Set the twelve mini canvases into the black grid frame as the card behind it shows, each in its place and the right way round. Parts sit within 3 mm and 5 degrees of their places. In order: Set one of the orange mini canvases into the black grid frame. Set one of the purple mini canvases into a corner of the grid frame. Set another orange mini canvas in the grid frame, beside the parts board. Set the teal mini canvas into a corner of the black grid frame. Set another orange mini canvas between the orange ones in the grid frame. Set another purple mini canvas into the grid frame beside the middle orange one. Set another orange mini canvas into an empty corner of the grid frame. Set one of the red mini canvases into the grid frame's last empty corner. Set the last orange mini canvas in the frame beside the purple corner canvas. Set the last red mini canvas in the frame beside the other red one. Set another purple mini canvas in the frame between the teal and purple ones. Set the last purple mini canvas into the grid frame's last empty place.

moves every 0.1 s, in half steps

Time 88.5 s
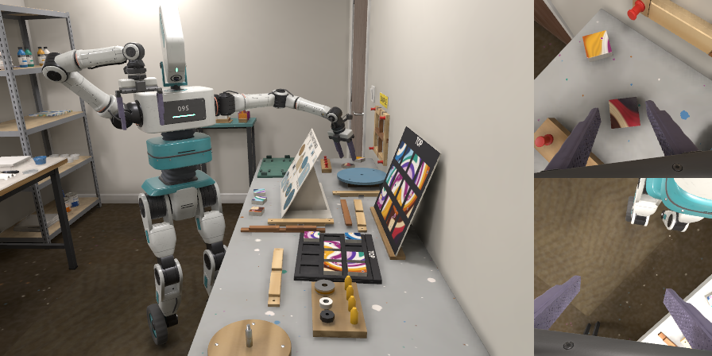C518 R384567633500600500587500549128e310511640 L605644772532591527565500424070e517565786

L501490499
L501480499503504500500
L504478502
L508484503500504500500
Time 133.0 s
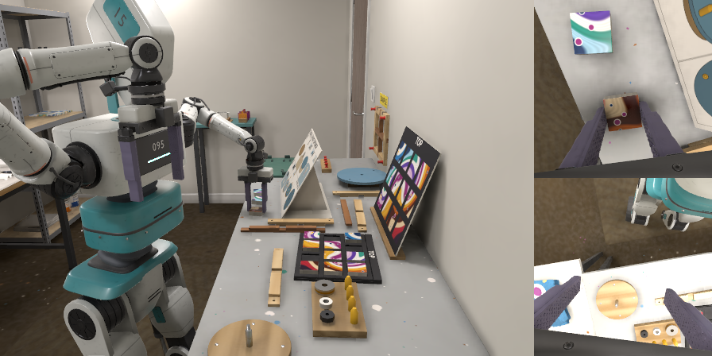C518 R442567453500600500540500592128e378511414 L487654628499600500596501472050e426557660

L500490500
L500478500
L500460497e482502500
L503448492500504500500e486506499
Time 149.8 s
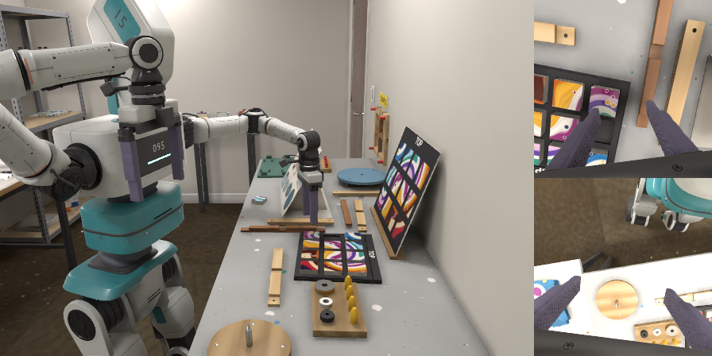C518 R442567453500600500540500592128e378511414 L531640574502600500478500598070e485566635

L405502579500468503500
L409500581500468503500
L414500587500468503500
L422502593500468503500
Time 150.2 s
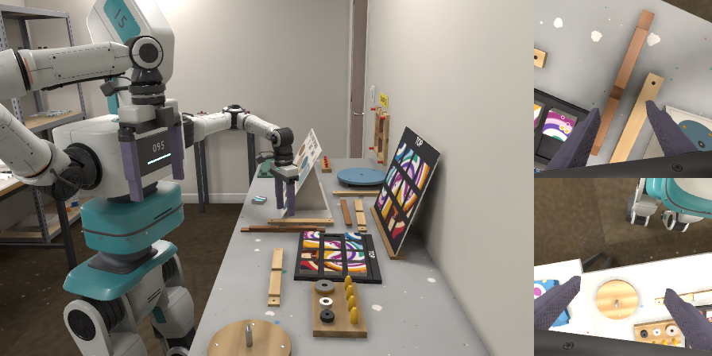C518 R442567453500600500540500592128e378511414 L513640589502600500459501591070e464564651

L433502600500468503500
L441500606503470503500
L452500612501470501500
L459500614501468501500
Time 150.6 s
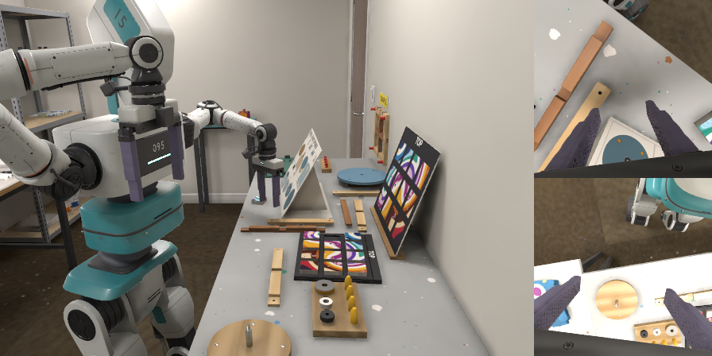C518 R442567453500600500540500592128e378511414 L498640615501600500436501577070e438560659

L466500616501468501500e408490505
L472502616501470501500e422500500
L476504618500470500500
L479504615501470501500
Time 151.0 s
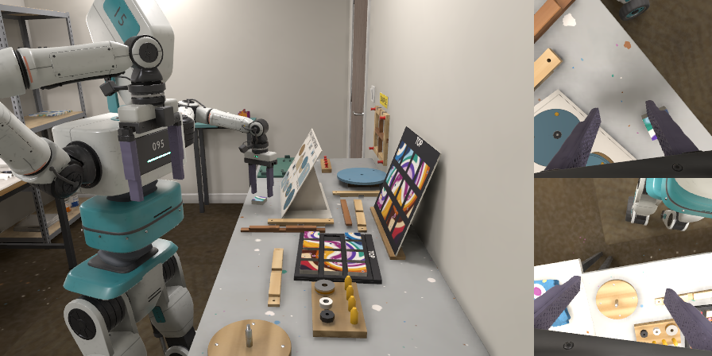C518 R442567453500600500540500592128e378510414 L492640640501600500420501560070e420559659

L483508598501470501500
L488512577501470499500e483502496
L493516546501472499500e493506498
L497518521503478500500e500504500
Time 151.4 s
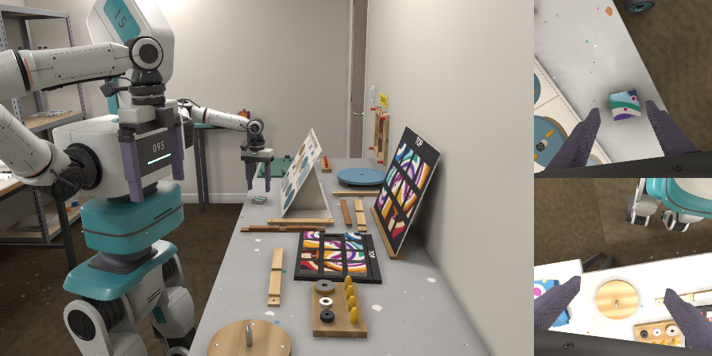C518 R442568453500600500540500592128e378511414 L489643656500600500410500543070e415559659

L500512506503488500500e501502501
L500504500500496500500
hold
hold
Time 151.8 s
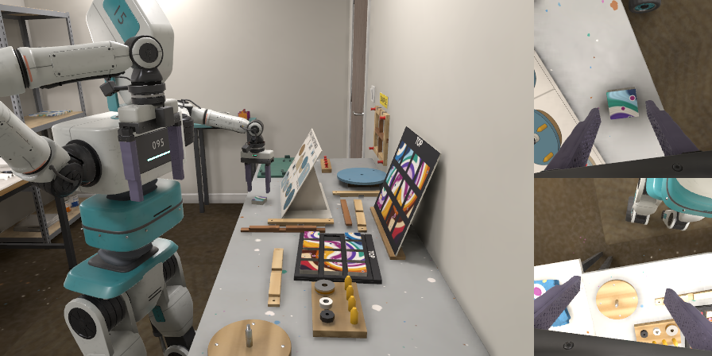C518 R442567453500600500540500592128e378510414 L489645658500600500406500535070e415559659

hold
hold
Re500508503 L500514500e503512500
L500530497e508512500
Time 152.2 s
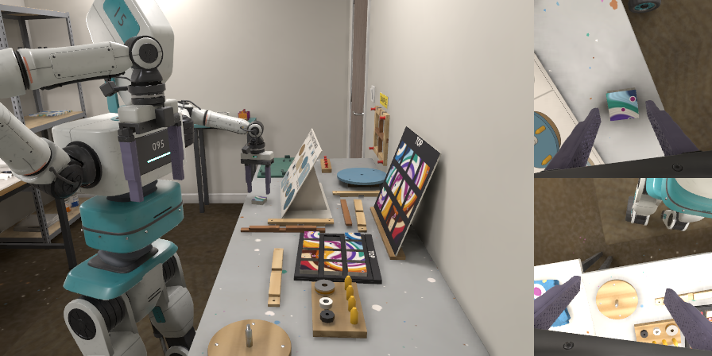C518 R442568453500600500540500592128e378511414 L489647657500600500407500536070e415560659

L501538499500502500500e507510502
L500538500500502500475
L500530500
L500518500
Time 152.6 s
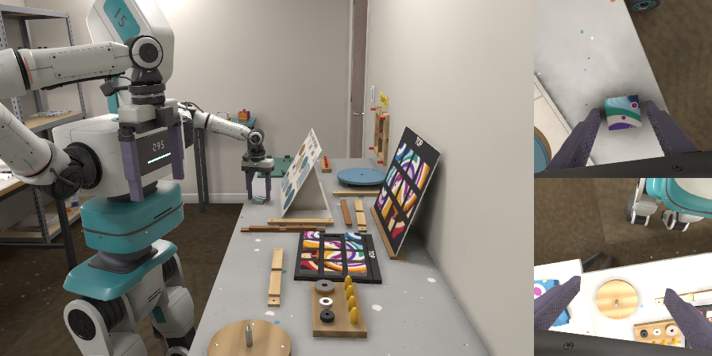C518 R442567453500600500540500592128e378511414 L489654657500600500407500536070e417561659

hold
hold
hold
hold
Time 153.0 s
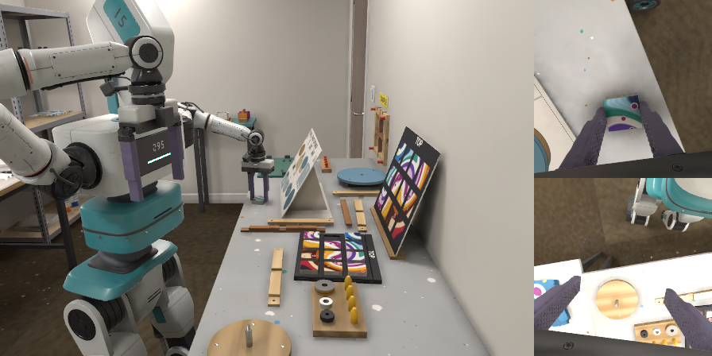C518 R442567453500600500540500592128e378511414 L489654657500600500407500536050e418561659

hold
hold
L500490500500500500494
L500476500
L500454494
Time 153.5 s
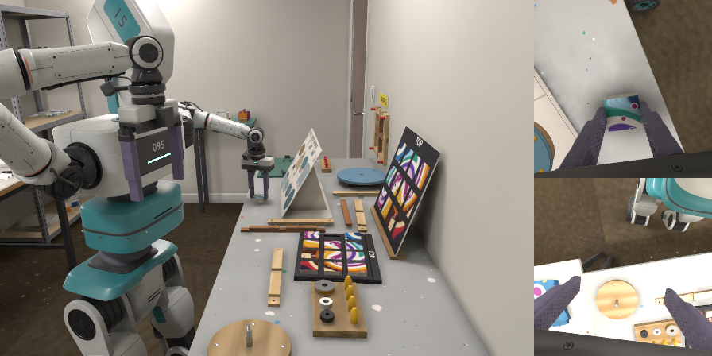C518 R442567453500600500540500592128e378511414 L489650657500600500407500536050e417561659

L499438484500498500500e485496498
L502438458500486500500e493498498
L507450430499472501500e511498501
L511468413500454503500e522498504
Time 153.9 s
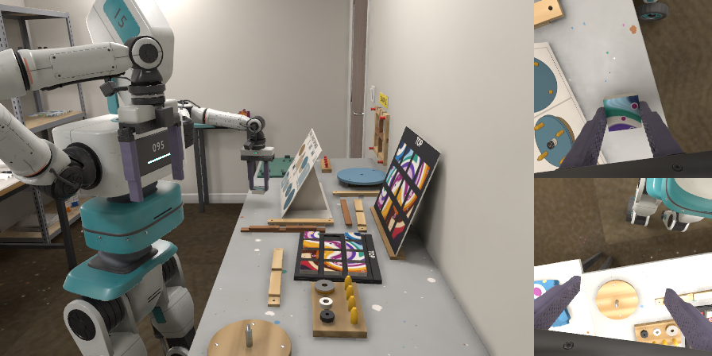C518 R442567453500600500540500592128e378511414 L490638646500600501402500522050e416560659

L514482407500436500500e534500505
L517492405500426500500e545502505
L520498405497424500500e555504505
L523500405497424500500e568510501
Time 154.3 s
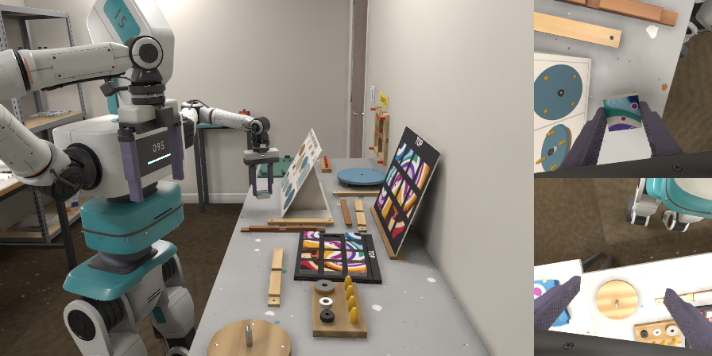C518 R442567453500600500540500592128e378511414 L493637625500600501405500468050e426560660

L527500407497422500500e574510499
L531500408497422500500
L535500410500422500500
L541500410500422500500
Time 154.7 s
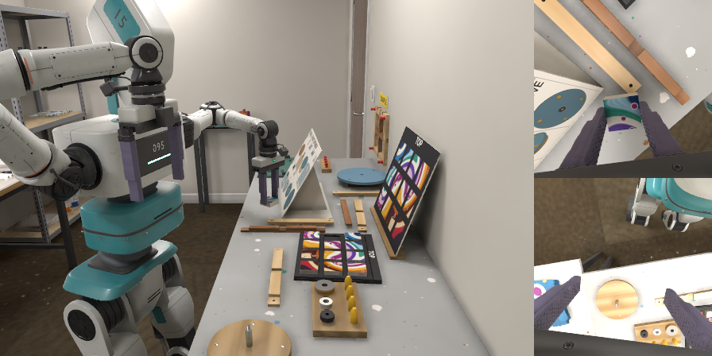C518 R442567453500600500540500592128e378511414 L499637608499600500432500426050e444562658

L546500413499422499500
L551500419499422499500
L557500423500422500500
L562500426500422500500
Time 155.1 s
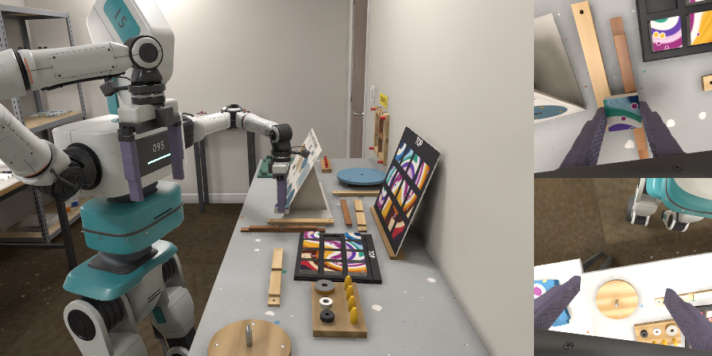C518 R442567453500600500540500592128e378511414 L512637588499600500491500400050e466564650

L566500430499424499500e583504445
L570500435499424499500e574502442
L576500438499422499500e569504439
L577504442499422499500e563504436
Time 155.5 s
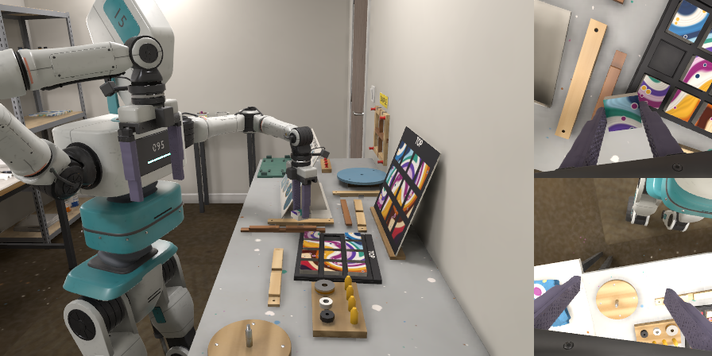C518 R442567453500600500540500592128e378511414 L526637575499600500541500409050e483566637

L580506445500424497500
L581512449501424499500
L579520454500424500500
L567534464499426499500
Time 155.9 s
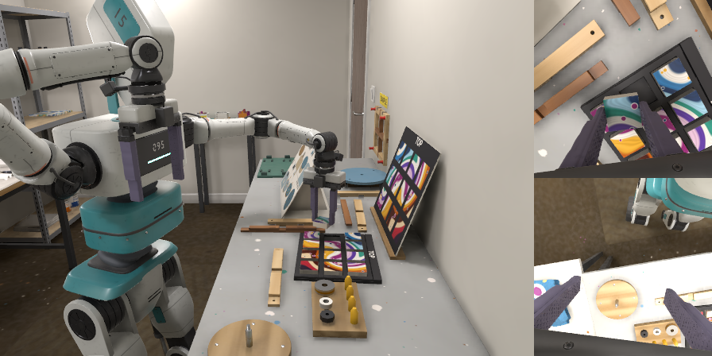C518 R442567453500600500540500592128e378511414 L545640562499600499588501452050e495567621

L551546476500430497500
L528542489500448497500
L510530496500466497500
L501514501
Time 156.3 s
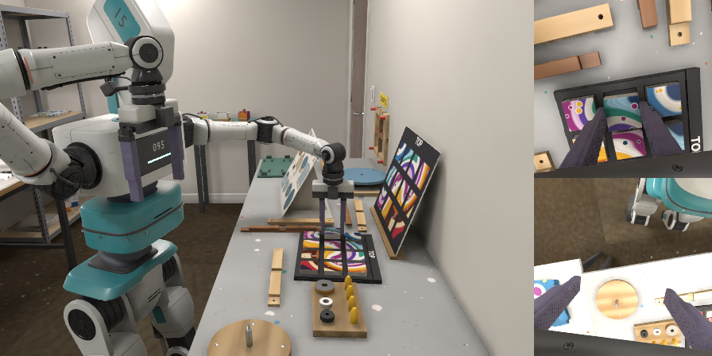C518 R442567453500600500540500592128e378511414 L550648560501600499599499484050e498571615

L499504501500496500500
hold
hold
L500506503501500501500
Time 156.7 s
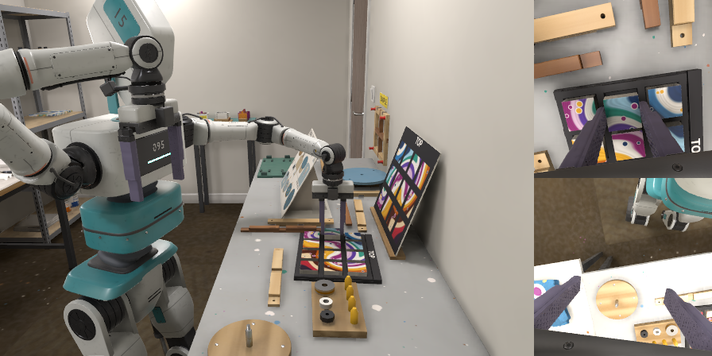C518 R442567453500600500540500592128e378511414 L550648560500600499599500485050e498571615

L501510504
L501516504
L501518501500500500510
L500514500500500500505
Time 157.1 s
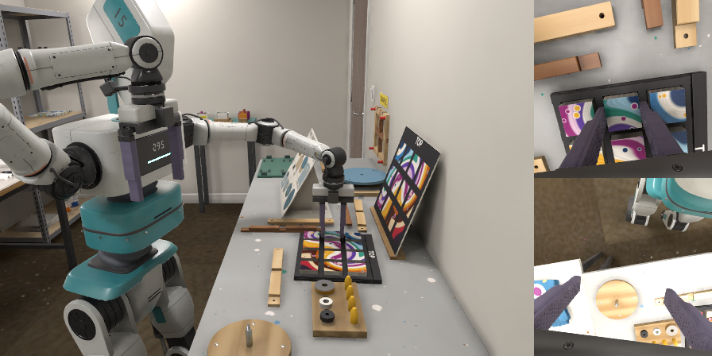C518 R442567453500600500540500592128e378511414 L550652561500600500599500485050e498573614

L500508500
hold
hold
hold
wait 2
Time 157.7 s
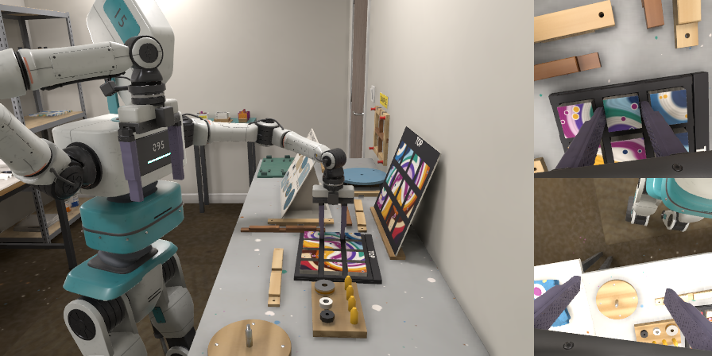C518 R442567453500600500540500592128e378511414 L550652561500600500599500485055e498573614

L500490500
L500474500
L500452497
L499432493500500500540
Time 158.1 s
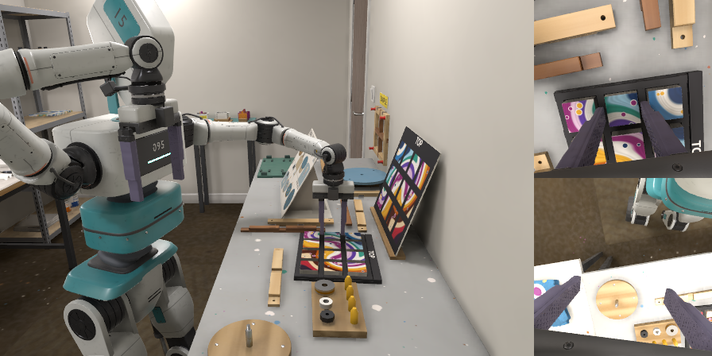C518 R442567453500600500540500592128e378511414 L550647560500600500599500485055e498571614

L497412481500500500540e506462495
L496398471500500500540e511456482
L495394464501500501540
L495398461501500501540
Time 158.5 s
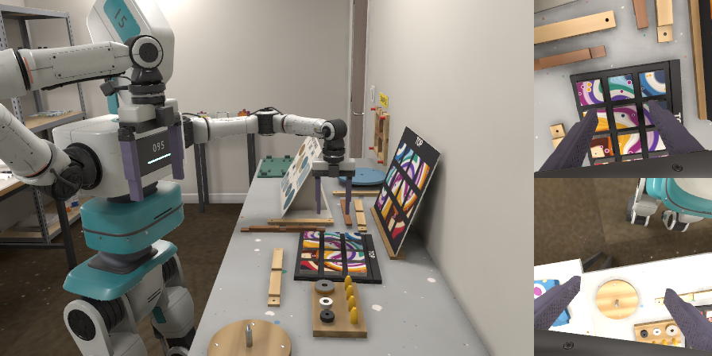C518 R442567453500600500540500592128e378511414 L549625555500600500599500485088e500562612

L495412464500500500539
L496426471
L497448481
L498468489
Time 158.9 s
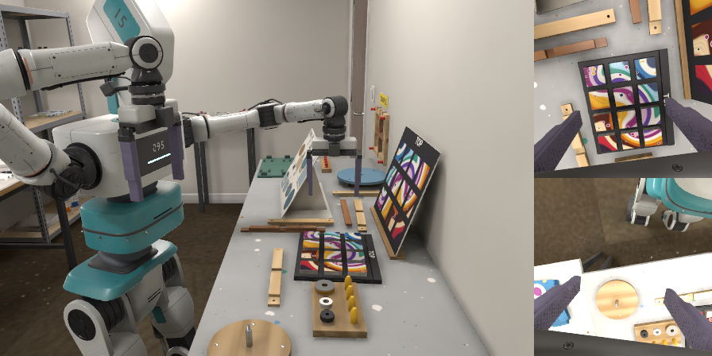C518 R442567453500600500540500592128e378511414 L548609549500600500599500485127e502556606

hold
L501496499
L500500500
hold
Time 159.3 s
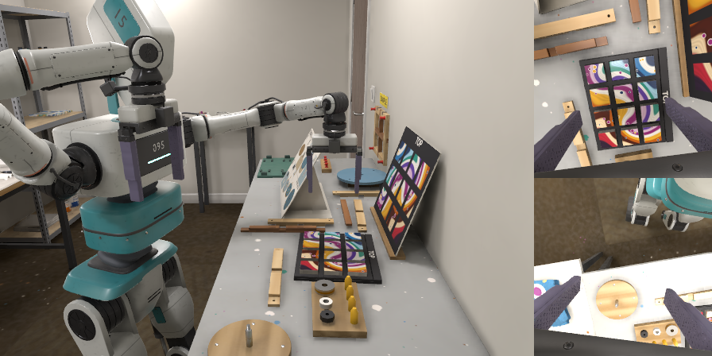C518 R442567453500600500540500592128e378511414 L548607548500600500599500485127e502555605

hold
hold
hold
hold
